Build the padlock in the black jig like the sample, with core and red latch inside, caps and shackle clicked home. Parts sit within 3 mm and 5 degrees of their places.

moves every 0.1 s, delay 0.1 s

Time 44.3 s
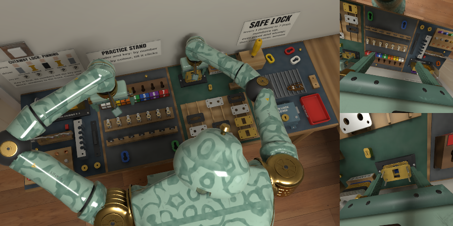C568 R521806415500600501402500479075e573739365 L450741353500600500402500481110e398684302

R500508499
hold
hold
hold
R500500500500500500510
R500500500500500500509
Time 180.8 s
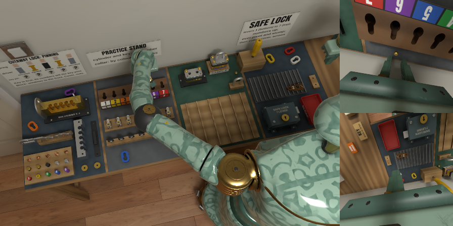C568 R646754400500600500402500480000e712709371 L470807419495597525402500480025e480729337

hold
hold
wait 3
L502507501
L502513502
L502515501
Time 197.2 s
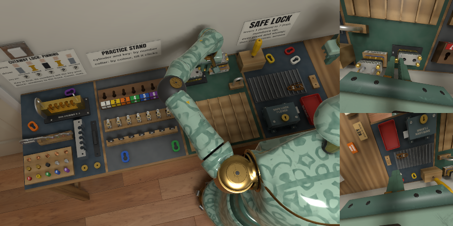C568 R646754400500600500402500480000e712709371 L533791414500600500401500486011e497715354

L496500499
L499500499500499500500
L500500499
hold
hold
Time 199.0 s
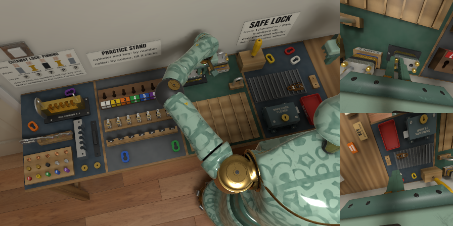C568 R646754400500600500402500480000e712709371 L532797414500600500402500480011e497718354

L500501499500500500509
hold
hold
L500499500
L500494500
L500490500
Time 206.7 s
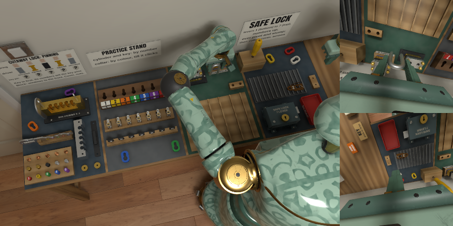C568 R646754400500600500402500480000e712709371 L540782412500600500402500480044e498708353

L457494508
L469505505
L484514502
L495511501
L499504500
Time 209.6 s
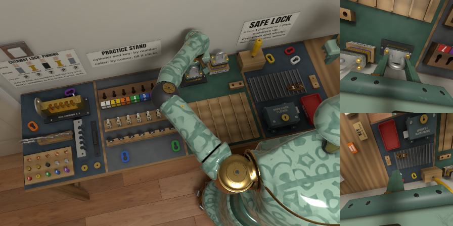C568 R646754400500600500402500480000e712709371 L524794415501600501402501480044e493718351

hold
L500500500500500500513
hold
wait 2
L500498499
L500488499e500490500
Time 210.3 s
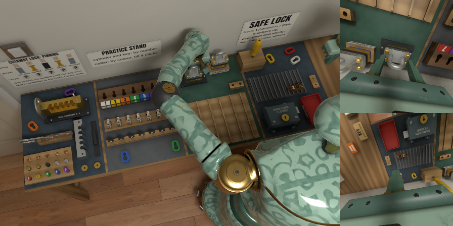C568 R646754400500600500402500480000e712709371 L524794415501600501402501480057e493718351

L500478499499500501500
L500475499
L501479499
L500487499
hold
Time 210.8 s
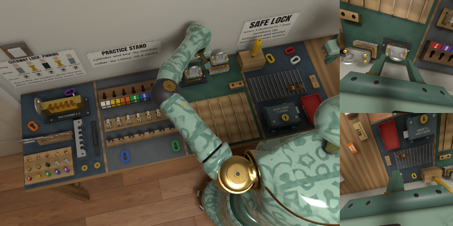C568 R646754400500600500402500480000e712709371 L524784415500600500402500480057e493712351

hold
L500500500500500500460
L500500500500500500460
L500499500500500500460
L500499499500500500478
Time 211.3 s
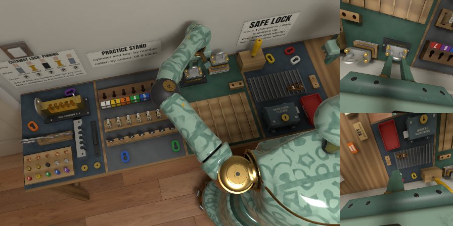C568 R646754400500600500402500480000e712709371 L523784415500600500402500480013e493712351

hold
hold
L500500500
L500503500
L500505500
L500504499
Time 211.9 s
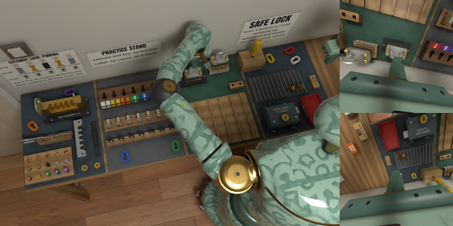C568 R646754400500600500402500480000e712709371 L523785415500600500402500480000e493712351

hold
hold
hold
L500504500
L500506500
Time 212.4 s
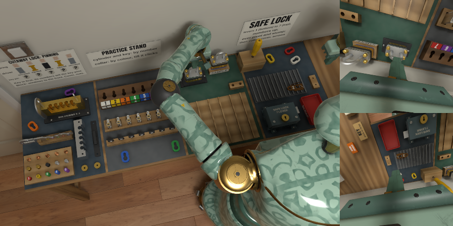C568 R646754400500600500402500480000e712709371 L523785415500600500402500480000e493712351

L500509499
L500512499
L500514499
L500516499
hold
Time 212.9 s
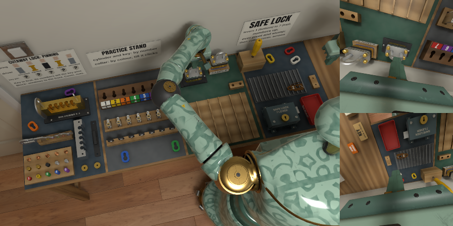C568 R646754400500600501402500480000e712709371 L523786415500600501402500480000e494713351

hold
L500505499
L500494497
L503483486
L506473472500500500540
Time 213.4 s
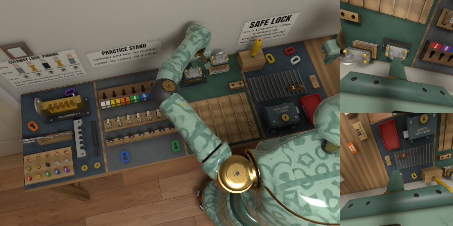C568 R646754401500600500402500480000e712709371 L524783413500600500402500480000e492711349

L509472460500500500540
L509476457500500500540
L508482462499500500524
L506487471
L503493483
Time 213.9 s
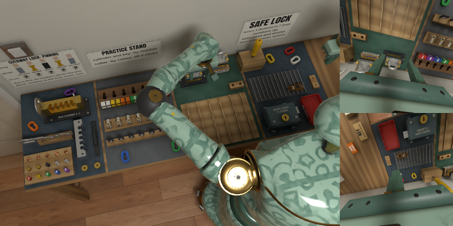C568 R646754400500600500402500480000e712709371 L527772395500600501402500480060e484703340

L501497493
hold
hold
hold
hold
R500500499500500500540
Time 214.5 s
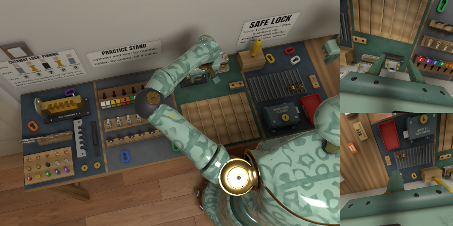C568 R646754400500600500402500480000e712709371 L528771393500600500402500480060e482701338

R500500500500500500540 L500500500
R500500500500500500540
R500499499500500500521
R500499499
hold
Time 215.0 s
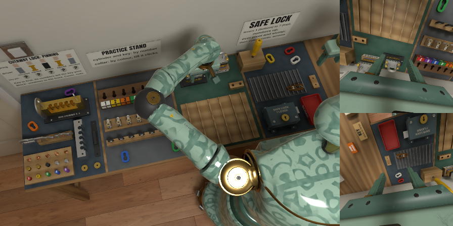C568 R646754400500600500402500480059e712709371 L528771393500600500402500480060e482701338

hold
hold
hold
hold
hold
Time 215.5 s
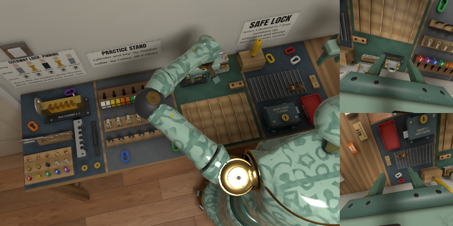C568 R646754400500600500402500480059e712709371 L528771393500600500402500480060e483701338

hold
hold
hold
hold
hold
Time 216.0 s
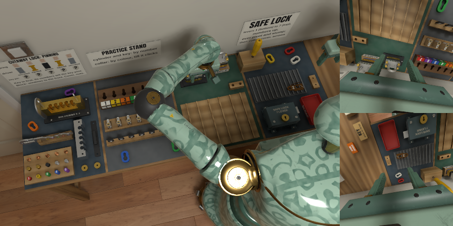C568 R646754400500600500402500480059e712709371 L528771393500600500402500480060e483701338

done
